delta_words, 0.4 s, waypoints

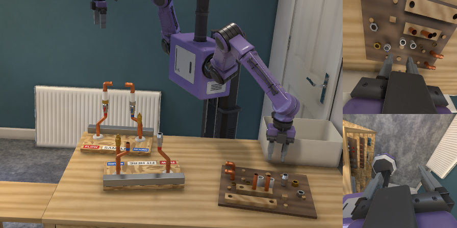R -356 456 2159, 0 100 0, -46 0 89, 94. L 422 740 1318, -1 100 1, -99 -1 14, 37. Base. Camera 878, 2 41 91, 100 -4 0

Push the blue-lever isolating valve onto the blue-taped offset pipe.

R right 0 tipaway 0 L right 45 down 46 near 3 cw 1 tipright 1 B500500500
